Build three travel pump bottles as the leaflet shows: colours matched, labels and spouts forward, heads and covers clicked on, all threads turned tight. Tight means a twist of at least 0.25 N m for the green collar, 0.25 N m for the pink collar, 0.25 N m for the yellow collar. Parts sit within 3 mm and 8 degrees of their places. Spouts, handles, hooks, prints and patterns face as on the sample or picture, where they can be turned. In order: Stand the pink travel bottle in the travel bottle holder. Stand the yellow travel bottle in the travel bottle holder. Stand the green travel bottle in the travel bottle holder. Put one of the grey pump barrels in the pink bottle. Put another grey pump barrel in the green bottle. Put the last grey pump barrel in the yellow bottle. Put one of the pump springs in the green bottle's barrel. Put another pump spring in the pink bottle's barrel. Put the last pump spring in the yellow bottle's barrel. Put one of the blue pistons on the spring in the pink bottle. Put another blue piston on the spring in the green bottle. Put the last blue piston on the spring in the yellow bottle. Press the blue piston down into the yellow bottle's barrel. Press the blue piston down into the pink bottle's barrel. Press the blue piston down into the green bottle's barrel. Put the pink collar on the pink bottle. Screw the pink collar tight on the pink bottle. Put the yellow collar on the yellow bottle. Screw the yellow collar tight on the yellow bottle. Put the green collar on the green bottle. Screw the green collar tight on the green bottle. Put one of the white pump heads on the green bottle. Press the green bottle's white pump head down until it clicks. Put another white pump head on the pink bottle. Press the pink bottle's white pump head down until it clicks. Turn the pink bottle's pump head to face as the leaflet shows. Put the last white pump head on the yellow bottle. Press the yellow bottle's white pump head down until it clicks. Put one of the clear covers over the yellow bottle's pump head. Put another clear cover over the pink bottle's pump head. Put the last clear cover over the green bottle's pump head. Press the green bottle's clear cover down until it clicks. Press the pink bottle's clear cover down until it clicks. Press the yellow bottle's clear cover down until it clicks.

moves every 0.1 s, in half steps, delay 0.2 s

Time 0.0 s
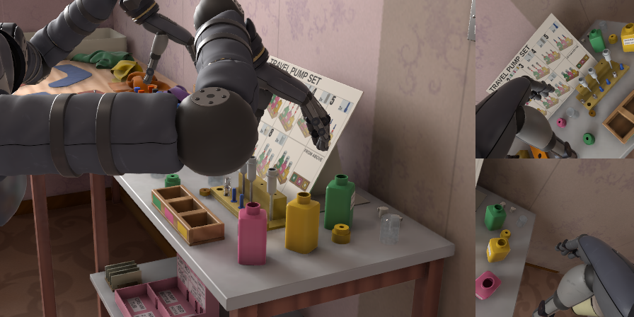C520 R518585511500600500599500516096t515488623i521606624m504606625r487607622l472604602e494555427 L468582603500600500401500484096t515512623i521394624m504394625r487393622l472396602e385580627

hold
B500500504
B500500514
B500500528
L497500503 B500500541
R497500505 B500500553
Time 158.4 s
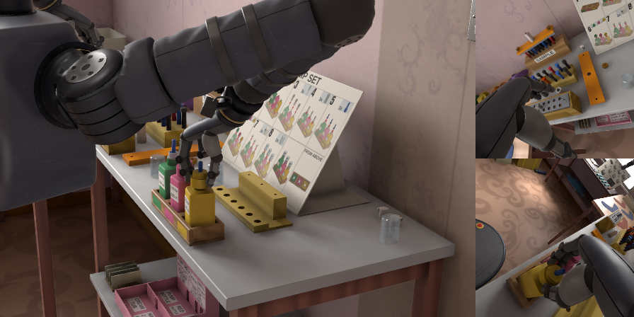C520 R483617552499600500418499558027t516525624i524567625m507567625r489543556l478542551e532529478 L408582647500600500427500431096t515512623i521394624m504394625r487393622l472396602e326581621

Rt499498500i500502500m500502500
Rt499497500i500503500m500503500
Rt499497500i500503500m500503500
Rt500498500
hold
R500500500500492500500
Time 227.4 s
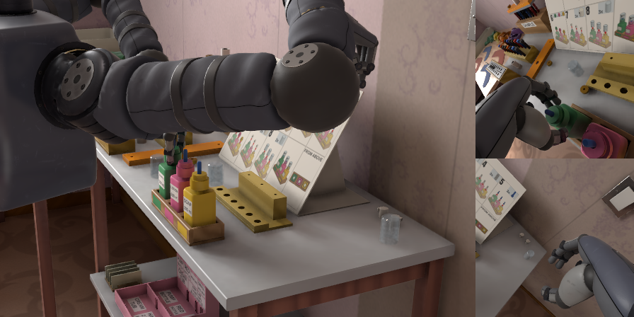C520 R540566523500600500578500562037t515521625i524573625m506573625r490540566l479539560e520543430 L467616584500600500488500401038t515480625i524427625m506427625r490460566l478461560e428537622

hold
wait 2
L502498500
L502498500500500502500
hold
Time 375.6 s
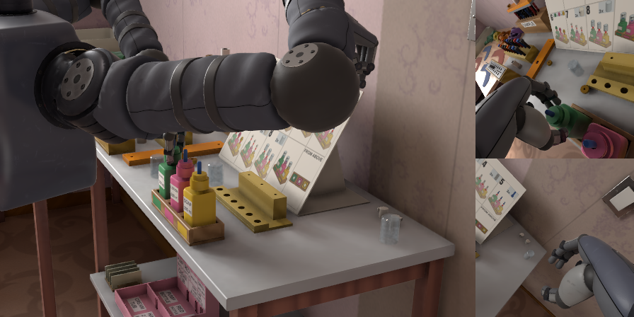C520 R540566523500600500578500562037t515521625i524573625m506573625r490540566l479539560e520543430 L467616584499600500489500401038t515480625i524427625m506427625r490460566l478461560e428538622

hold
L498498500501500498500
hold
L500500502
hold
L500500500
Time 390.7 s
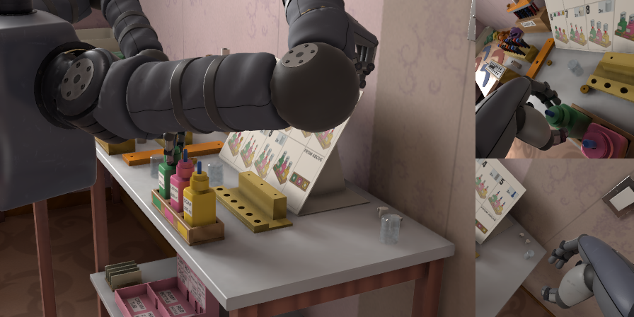C520 R540566523500600500578500562037t515521625i524573625m506573625r490540566l479539560e520543430 L467616584499600499489499401038t515480625i524427625m506427625r490460566l478461560e427538623

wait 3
L500500498
hold
hold
L498500500
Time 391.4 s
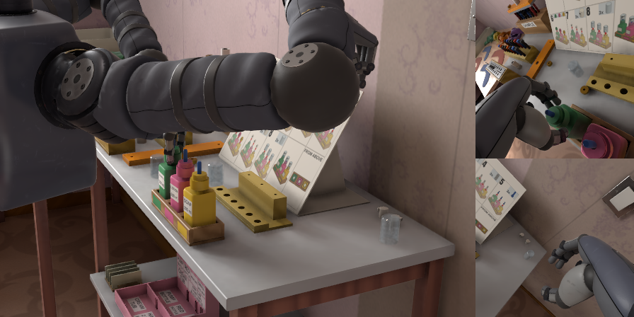C520 R540566523500600500578500562037t515521625i524573625m506573625r490540566l479539560e520543430 L467616584500600500489500401038t515480625i524427625m506427625r490460566l478461560e428538622

hold
hold
L500500500500500502500
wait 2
L500500502
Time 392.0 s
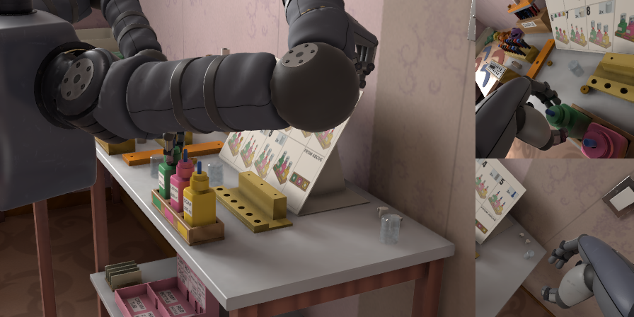C520 R540566523500600500578500562037t515521625i524573625m506573625r490540566l479539560e520543430 L467616584500600500489500401038t515480625i524427625m506427625r490460566l478461560e428538622

hold
hold
hold
hold
hold
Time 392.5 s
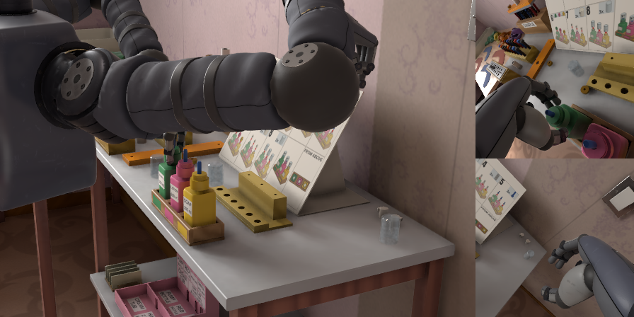C520 R540566523500600500578500562037t515521625i524573625m506573625r490540566l479539560e520543430 L467616584500600500489500401038t515480625i524427625m506427625r490460566l478461560e428538622

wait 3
L500500498
hold
L500500500498500499500
L500500500
hold
hold
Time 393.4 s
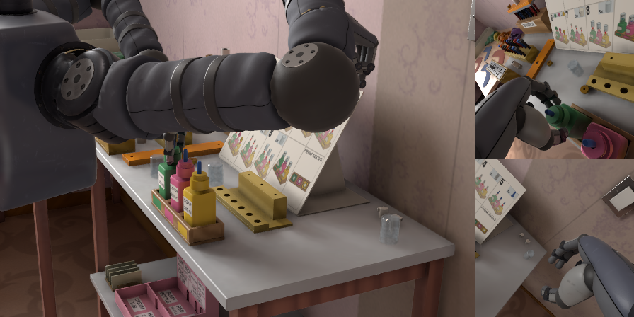C520 R541566522500600500578500562037t515521625i524573625m506573625r490540566l479539560e520543430 L467616584500600500489500401038t515480625i524427625m506427625r490460566l478461560e428538622

hold
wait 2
L498498500502500500500
hold
hold
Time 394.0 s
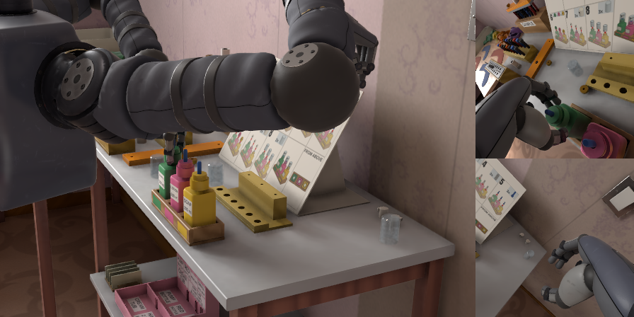C520 R540566523500600500578500562037t515521625i524573625m506573625r490540566l479539560e520543430 L467616584500600499489499401038t515480625i524427625m506427625r490460566l478461560e427538623

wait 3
L500500502
L502502501
Le501496498
hold
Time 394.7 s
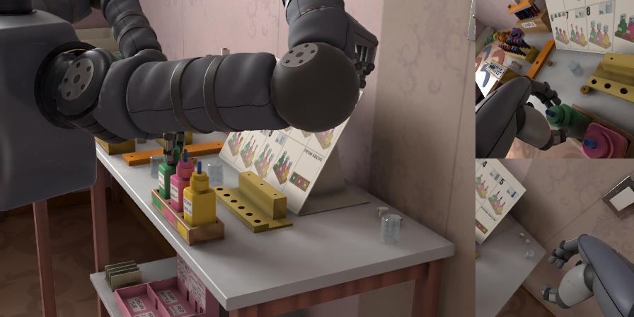C520 R540566523500600500578500562037t515521625i524573625m506573625r490540566l479539560e520543430 L467616584500600500488500401038t515480625i524427625m506427625r490460566l478461560e428538622

hold
hold
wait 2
L498498499500500502500
hold
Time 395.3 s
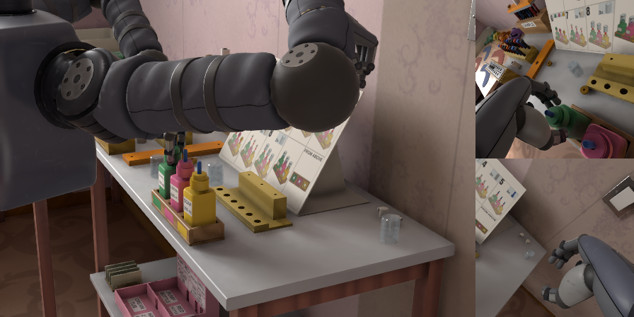C520 R540566523500600500578500562037t515521625i524573625m506573625r490540566l479539560e520543430 L467616584500600500489500401038t515480625i524427625m506427625r490460566l478461560e428538622

hold
L498500500
hold
hold
L500500500
